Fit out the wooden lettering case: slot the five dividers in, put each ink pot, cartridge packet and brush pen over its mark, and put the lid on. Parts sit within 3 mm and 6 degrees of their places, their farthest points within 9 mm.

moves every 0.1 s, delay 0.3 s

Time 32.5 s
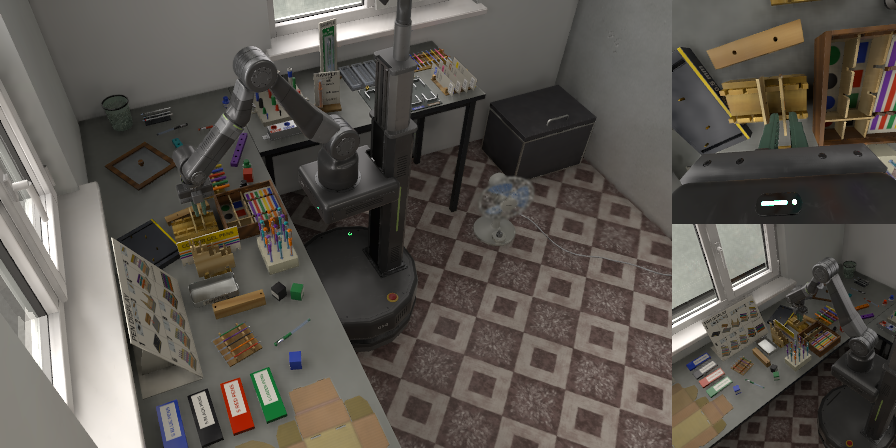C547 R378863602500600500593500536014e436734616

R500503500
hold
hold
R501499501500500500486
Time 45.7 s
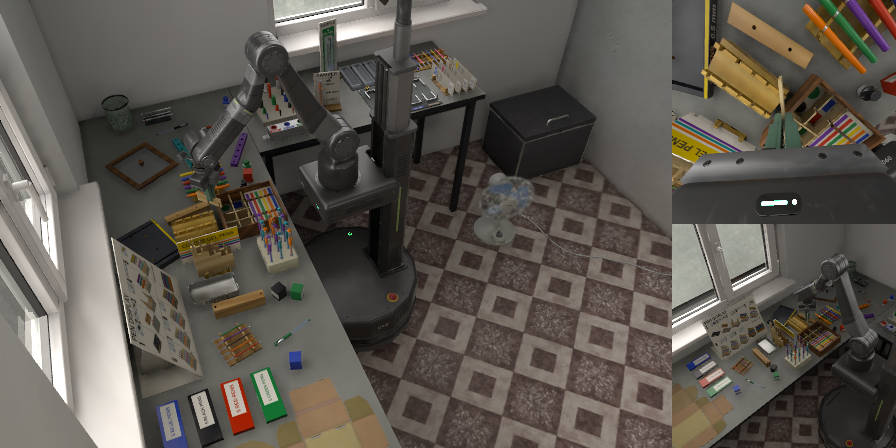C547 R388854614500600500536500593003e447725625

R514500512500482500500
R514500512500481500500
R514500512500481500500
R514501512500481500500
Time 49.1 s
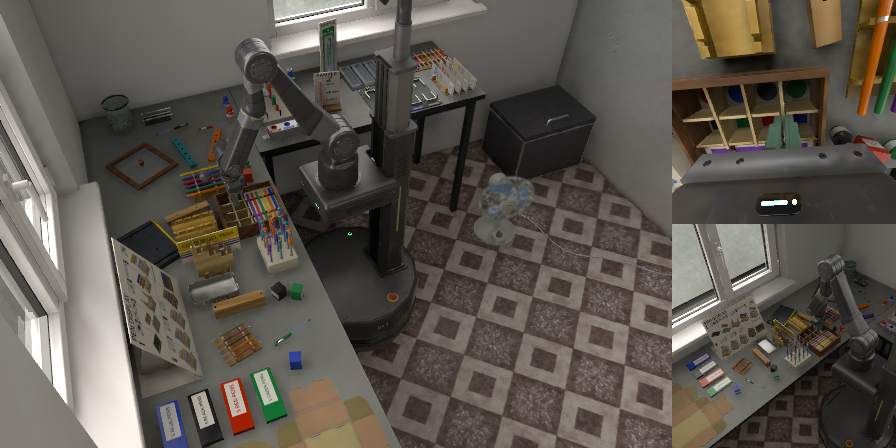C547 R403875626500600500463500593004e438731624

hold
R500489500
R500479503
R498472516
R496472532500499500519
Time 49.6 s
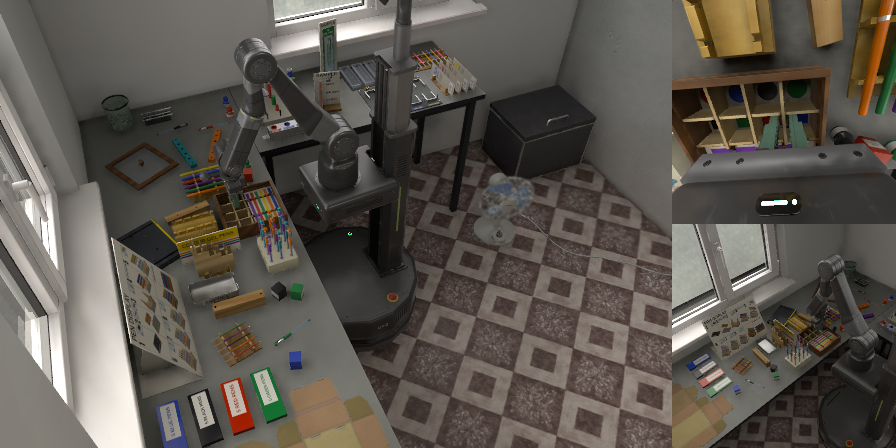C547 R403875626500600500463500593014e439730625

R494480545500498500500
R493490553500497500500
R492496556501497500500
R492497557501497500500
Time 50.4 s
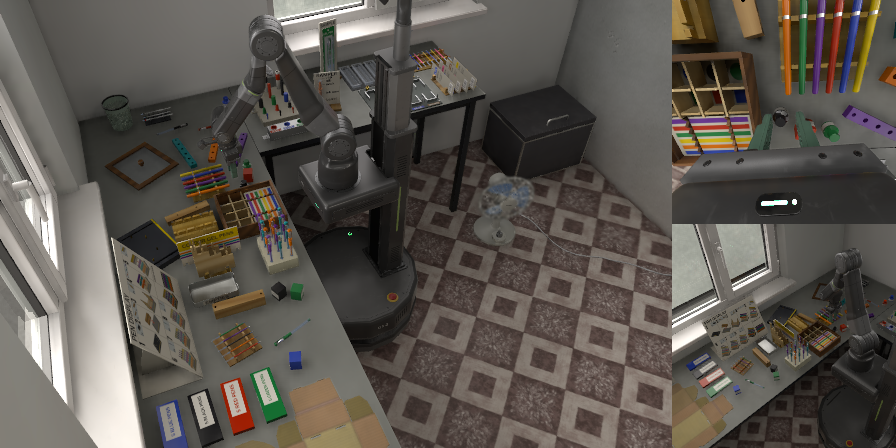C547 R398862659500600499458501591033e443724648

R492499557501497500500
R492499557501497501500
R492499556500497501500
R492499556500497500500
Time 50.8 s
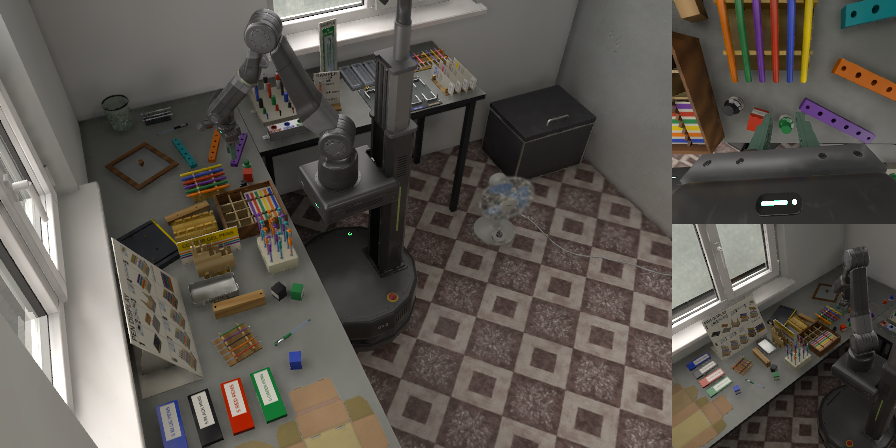C547 R394861684500600499454501589033e440726661

R492499556501497500500
R492498556501497500500
R492498556501497500500
R492499556501497500500
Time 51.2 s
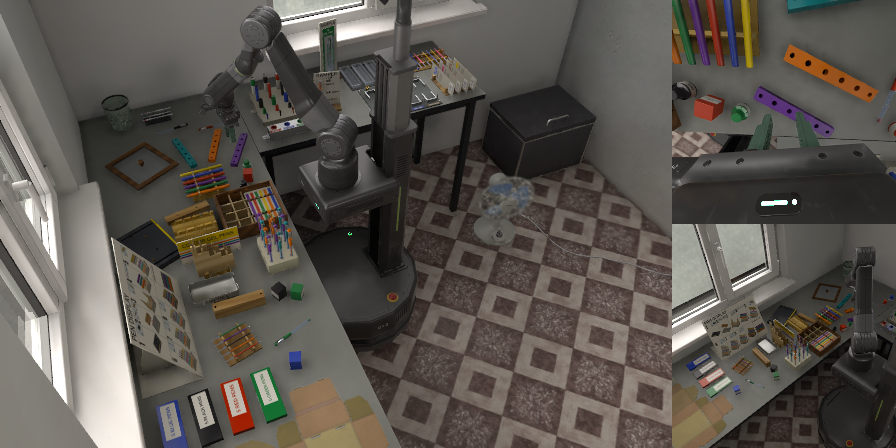C547 R391861708500600499450501587033e437731674

R492499555501497500500
R492498555501497500500
R492499556500497500500
R492500556500497500500
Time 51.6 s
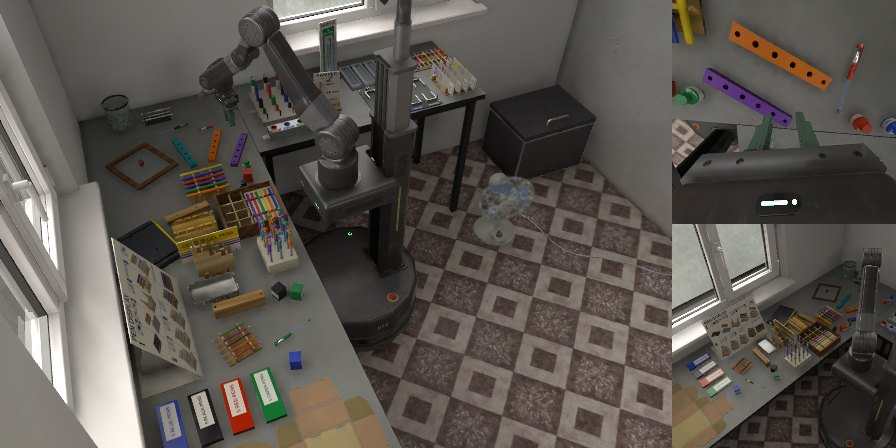C547 R387860733500600499446501584033e434738687

R492503554501497501500
R493506550501498501500
R495511537501499500500
R497514523501499500500
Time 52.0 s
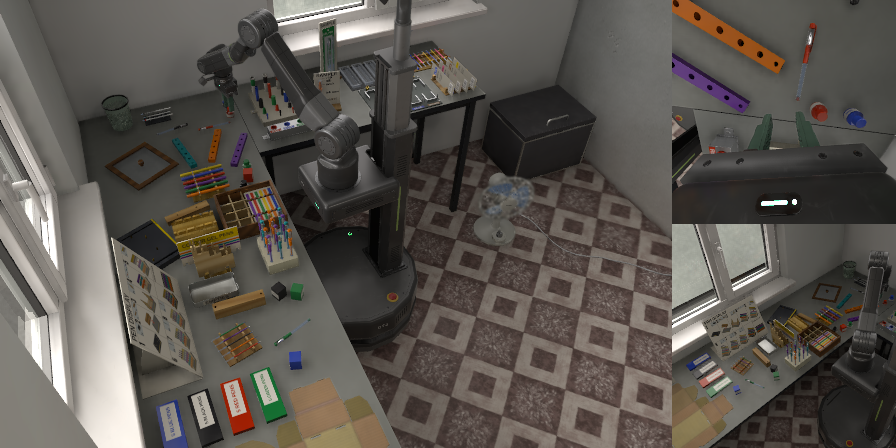C547 R384860757500600499443501582033e431749701

R499512509
R500507502
R500503499
R500501499500500500500
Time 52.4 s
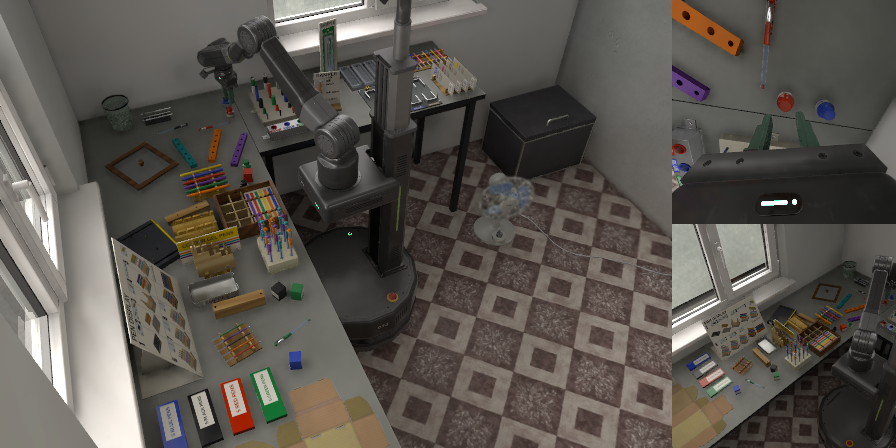C547 R382866771500600500441500581033e428758708

hold
hold
R501499499
hold
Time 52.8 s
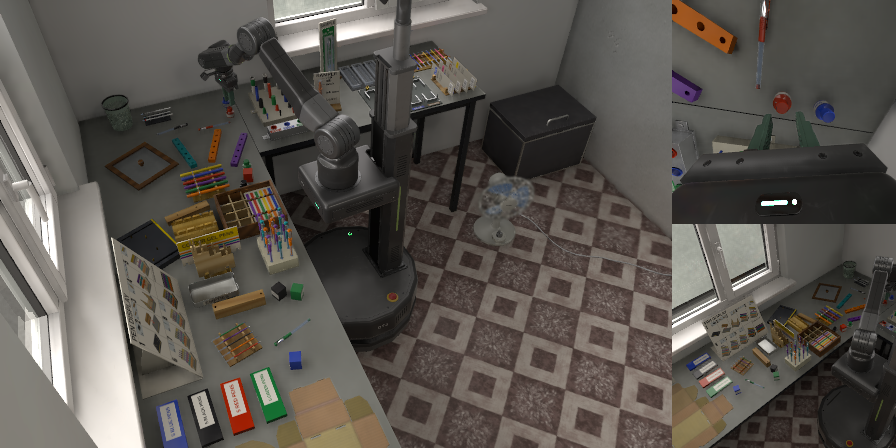C547 R382867772500600500441500581033e428758708

R501499499
R501499498
hold
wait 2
R500504498
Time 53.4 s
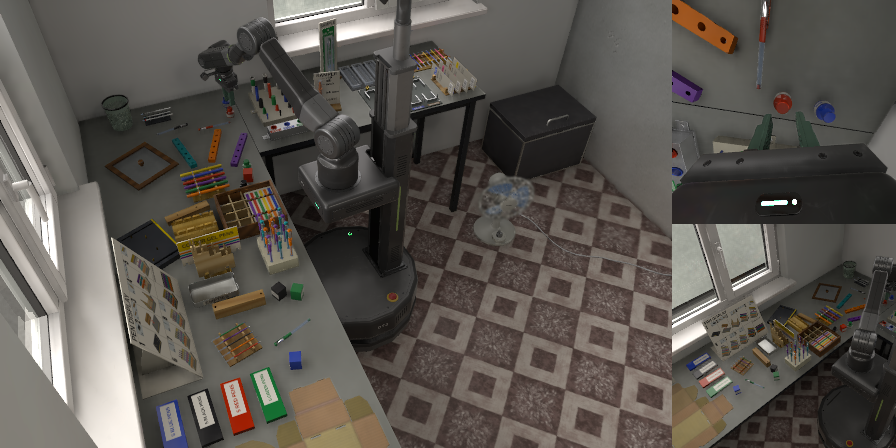C547 R382867771500600500441500581033e428758708

R500509498
R500512497
R500512498
R501510498
R501507499
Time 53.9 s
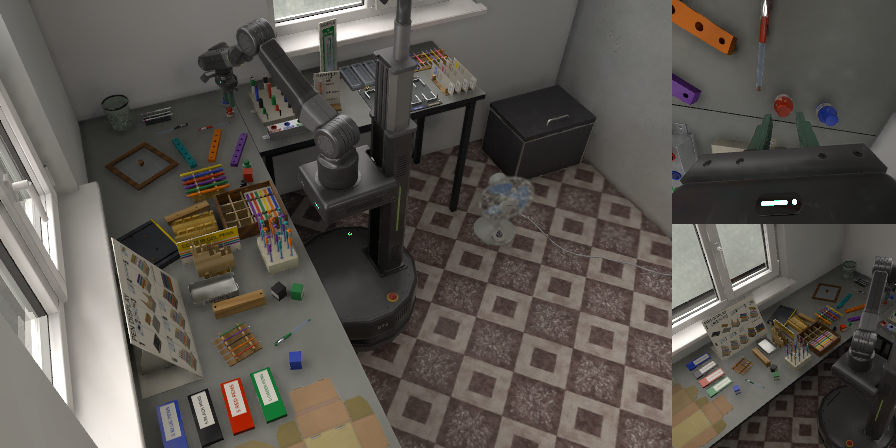C547 R382870771500600500441500581033e427759709

hold
hold
R501499499500500500493
hold
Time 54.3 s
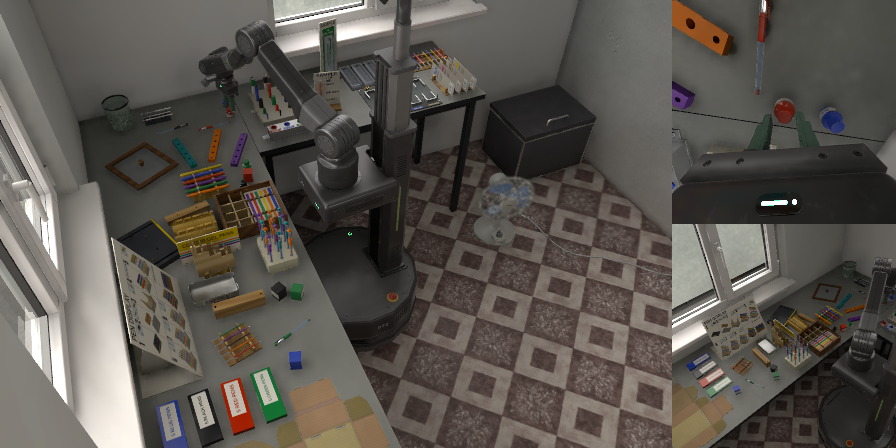C547 R382874770500600500441500581033e426761709

hold
hold
R500499500500500500493
hold
R501499499500500500493
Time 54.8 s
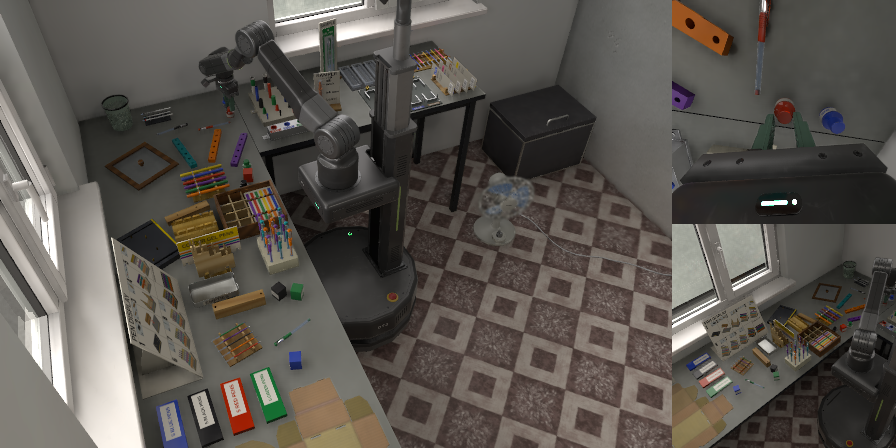C547 R382874770500600500441500581026e426761709

R501499499
hold
hold
R501490499
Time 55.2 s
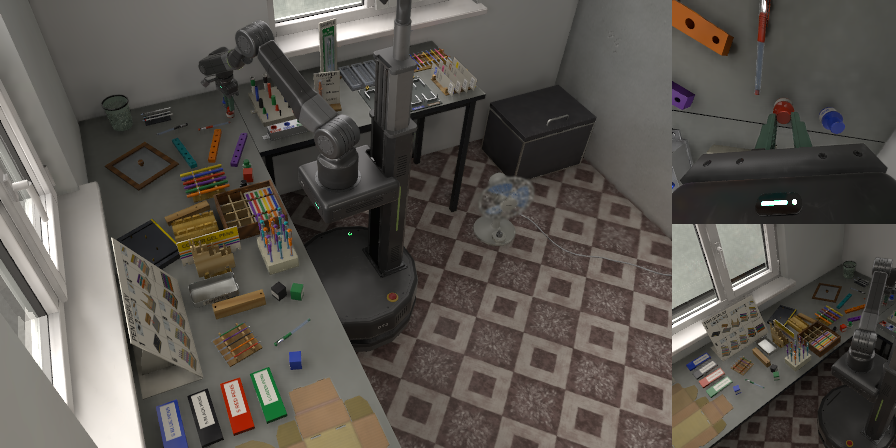C547 R382874770500600500441500581020e426761709

R501479498
R502466494
R503459486500499500500
R505464470500497500500
R507475455500496500500
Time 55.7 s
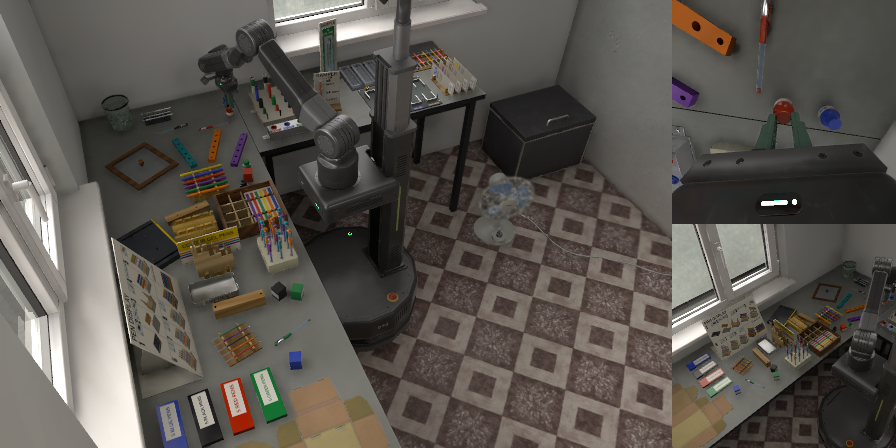C547 R382868770500600500441500581020e428756707

R508485446500495500500
R508491444500495500500
R508496444499495500500
R508497445499495500500
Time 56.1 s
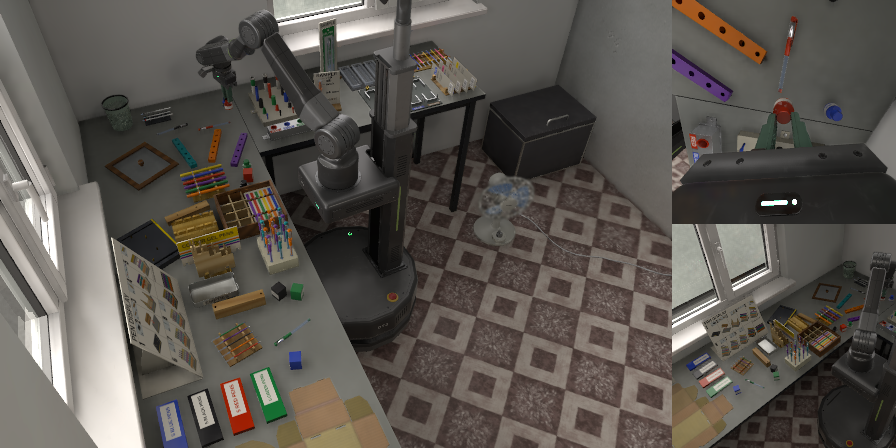C547 R384855755500600500437500578020e433742694

R509498445500495500500
R509498444500495500500
R509498443499495500500
R509497444499495500500
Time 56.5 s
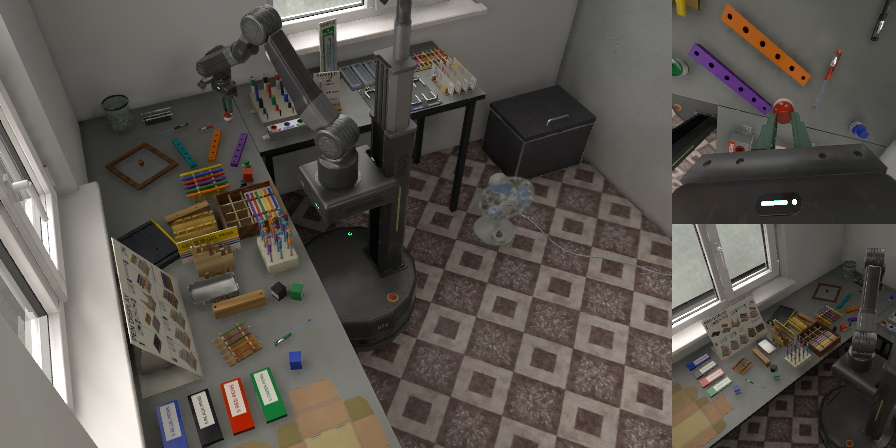C547 R387853732500600500432500573020e438733681

R509497444500495500500
R508498444500496500500
R509498444499496500500
R509498445499495500500
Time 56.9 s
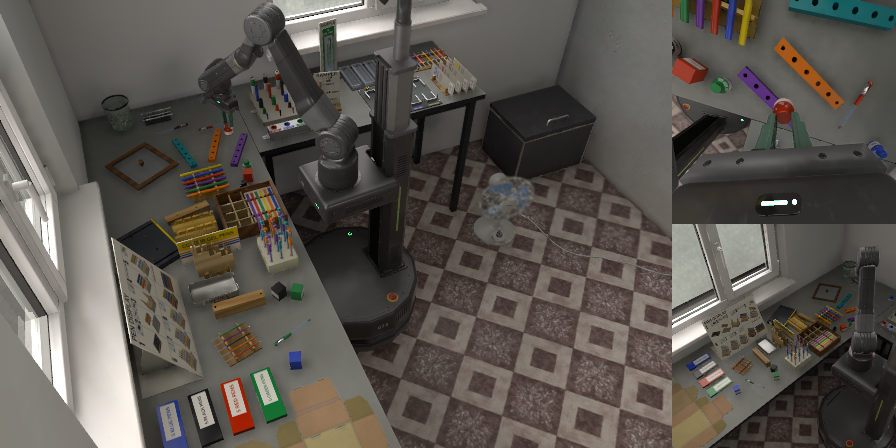C547 R390853708500600500426500568020e442726668

R509498444499495500500
R508498444500495500500
R508497444500495500500
R508497444499495500500
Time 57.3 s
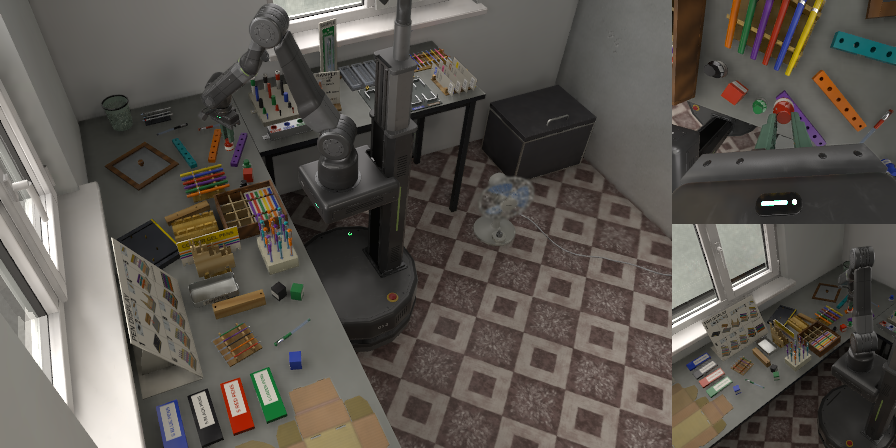C547 R393852684500600500422500562020e447722656

R509498444499495500500
R509498444499495500500
R509498444499495500500
R508498445499495500500
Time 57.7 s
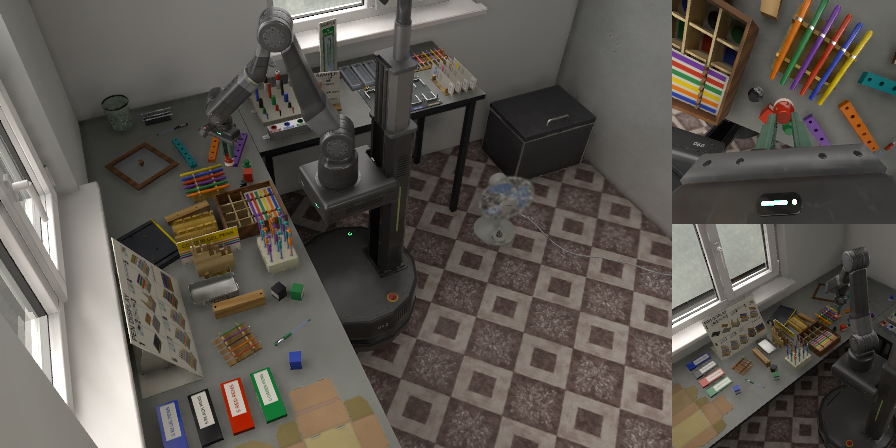C547 R397851660500600500418500557020e453719645

R508498444499495500500
R508498444499495500500
R508498444500495500500
R507500444500496499500
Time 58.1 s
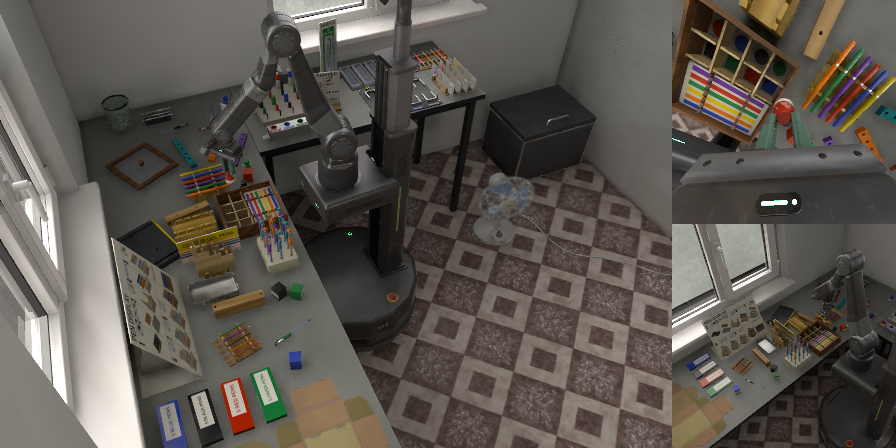C547 R400851636500600500414500550020e457719635

R507503446499496499500
R507506450499496500500
R505511463499496500500
R503515477
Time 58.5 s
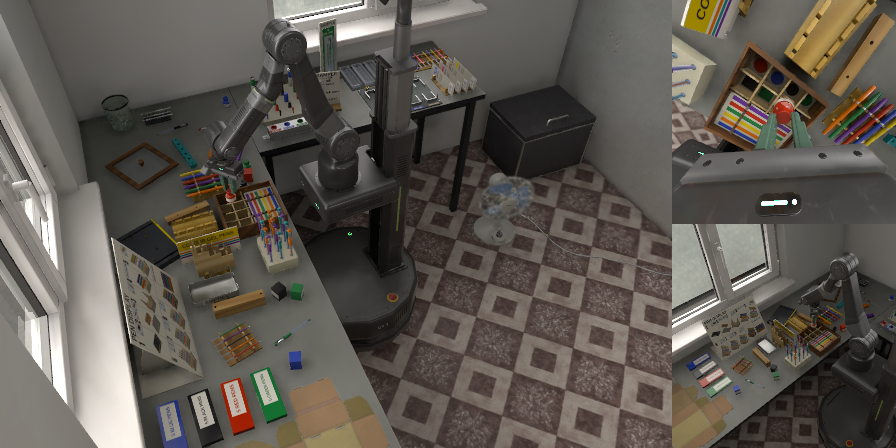C547 R403851612501600501410500544020e459720625

R501513490
R500507498
hold
R500500501
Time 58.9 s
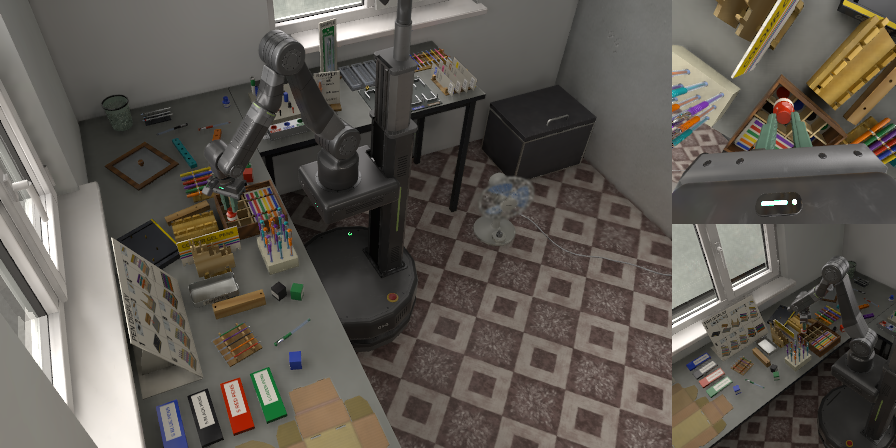C547 R405856598501600500408501540020e456723618

hold
hold
hold
hold
R501499502
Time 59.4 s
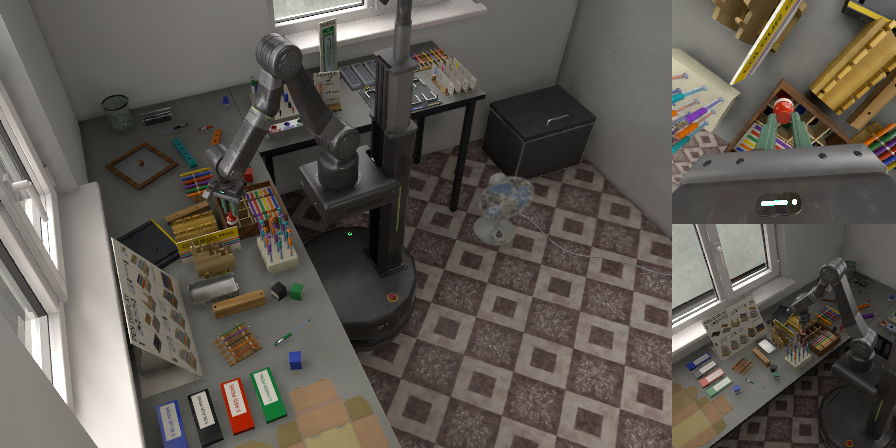C547 R405857598501600500408501540020e455723617

R501500502
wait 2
R500499501
hold
R500503501
R501509500
R501516500
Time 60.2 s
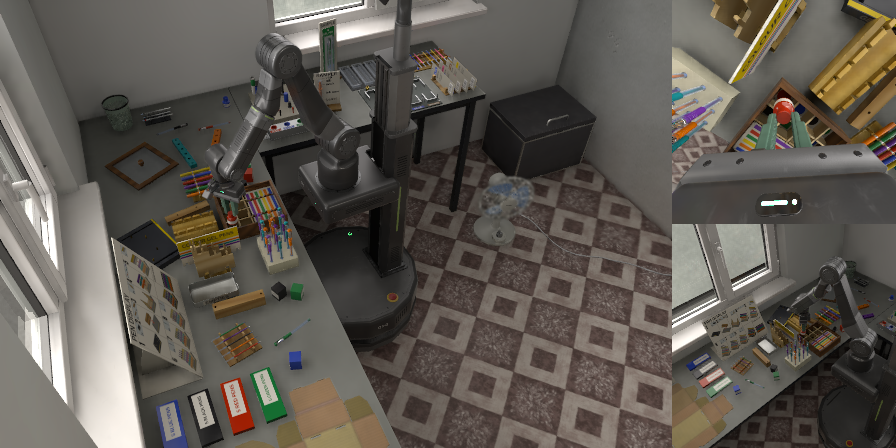C547 R405857598501600500408501540020e455723618

R501521500
R501522501
R501521501
R501516501
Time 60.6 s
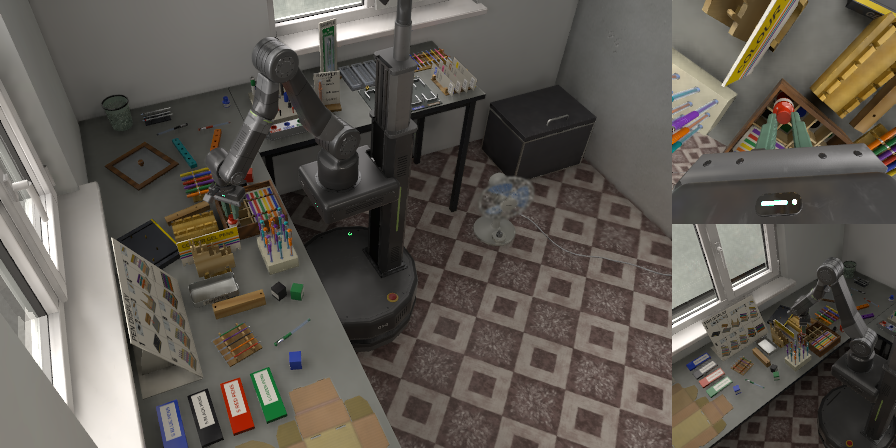C547 R405864598501600500408501540020e451726614

R500511500
R501506501500500500510
R501502501500500500505
hold
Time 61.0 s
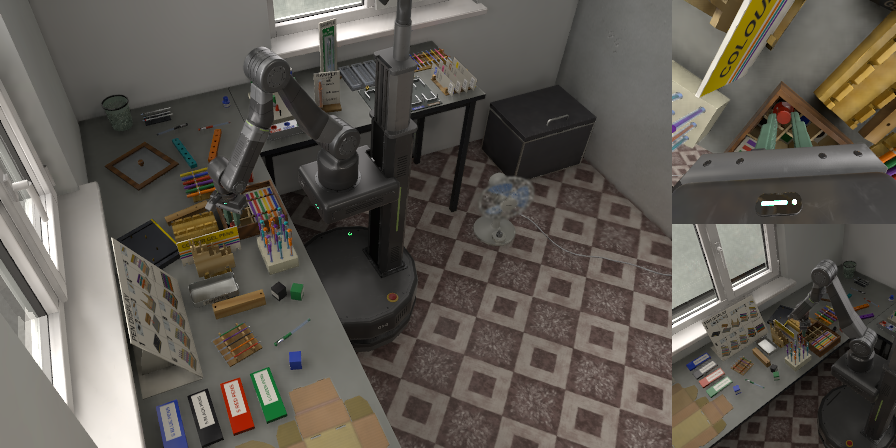C547 R405871598501600500408501540020e446730610

hold
hold
hold
hold
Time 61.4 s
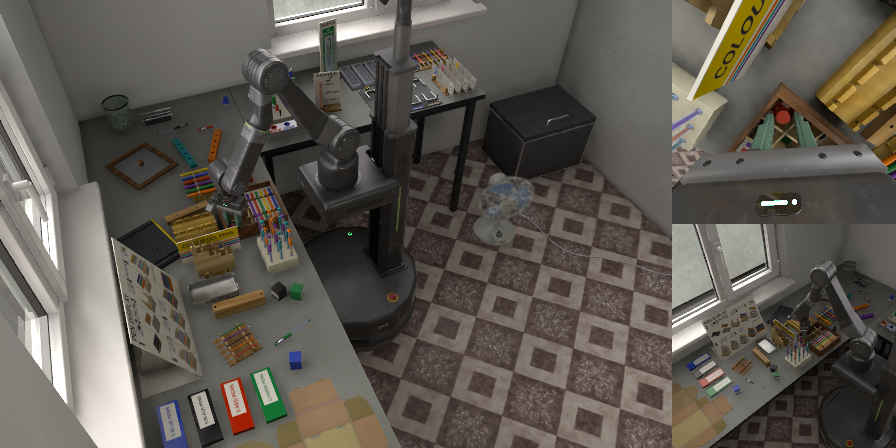C547 R405872598501600500408501540025e446731610

hold
R500490501
R500481505
R497478522500502501500
R494482540500505500508
R492488551500506500500
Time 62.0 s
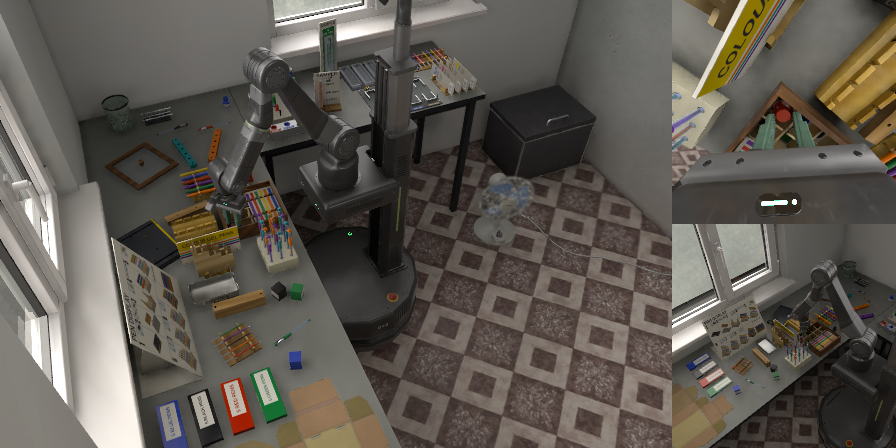C547 R405868599501600500408501540025e448729612

R491493554500506500500
R491496555500507500500
R491498556500507500500
R492499556501506500500
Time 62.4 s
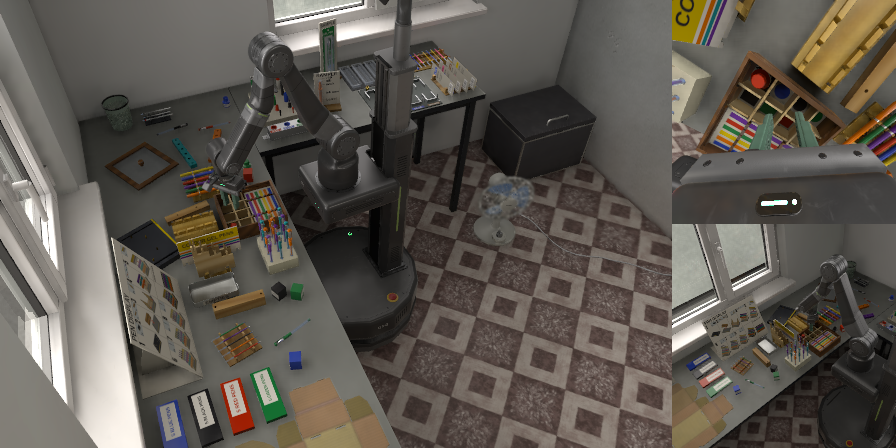C547 R402862618501600499412501547033e448724625

R492499555501506500500
R491499555501507501500
R491499556501507501500
R491499556501506500500
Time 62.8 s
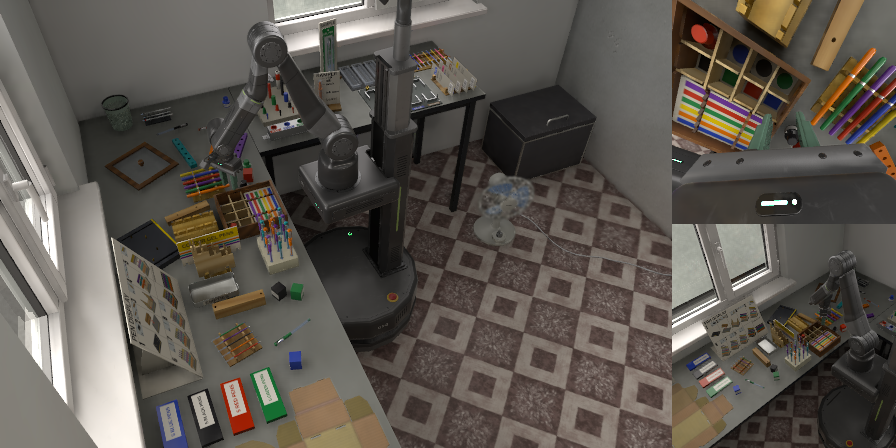C547 R398862642501600499417501556033e445724637

R491499555501506500500
R491499555501507500500
R491498555501507500500
R490499555501506500500
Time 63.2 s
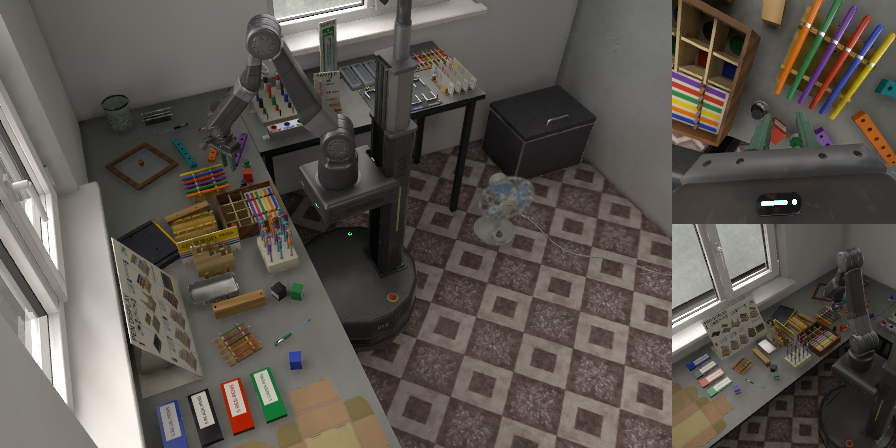C547 R394862666500600499423501564033e441725649

R491499555501506500500
R491499555500507501500
R491498555500507501500
R492498555501506500500
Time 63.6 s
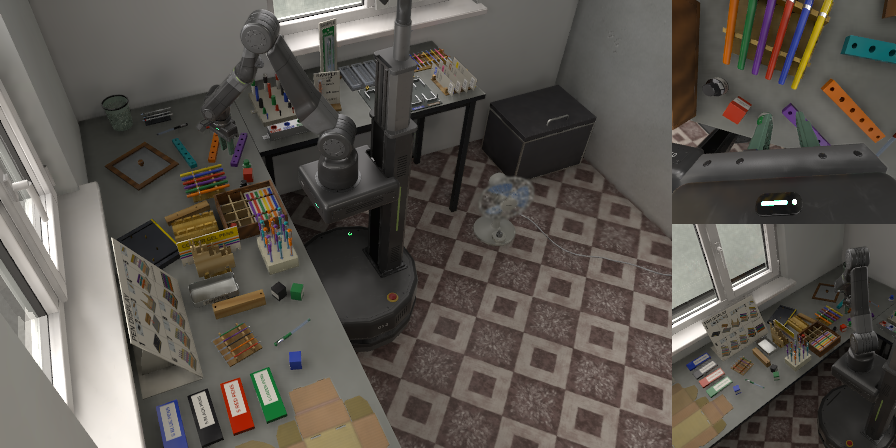C547 R390861690501600500429501571033e438728662

R492499554501506500500
R491499554501507500500
R491498554501507500500
R492498554501506500500
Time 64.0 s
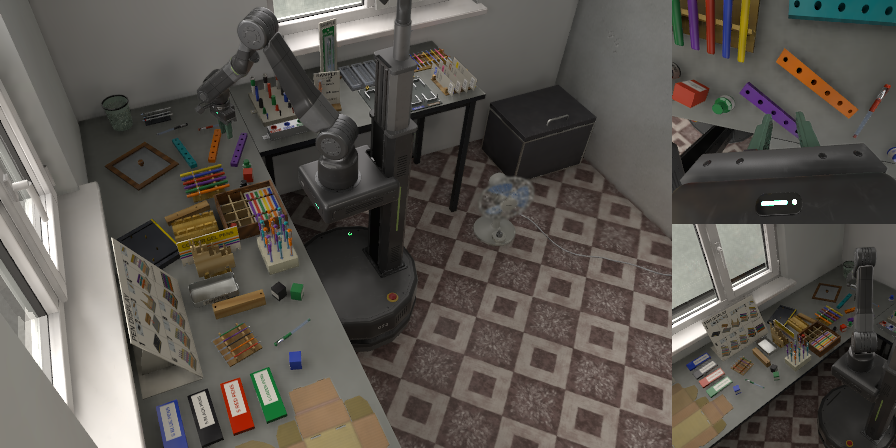C547 R386861714500600499437501577033e434733675

R492498554500506500500
R491499554500507500500
R491499555501507501500
R492498555501506501500
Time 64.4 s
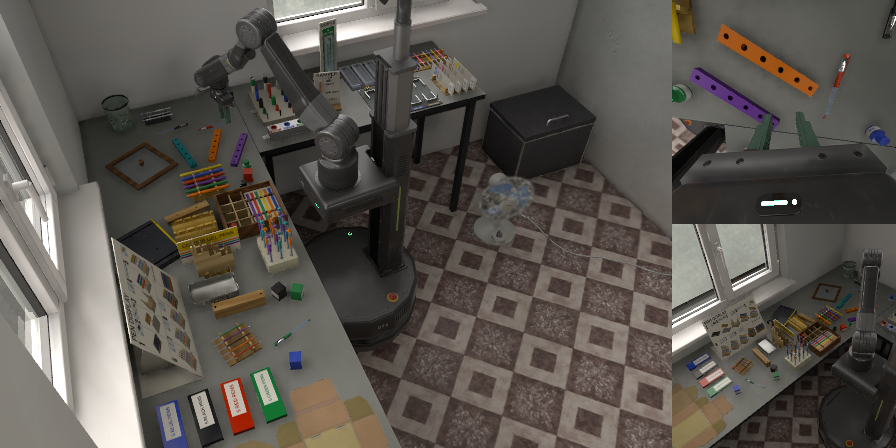C547 R383860737501600499444501583033e431740688

R492498554501506500500
R491499554501507500500
R491501553500507500500
R492503553500506500500
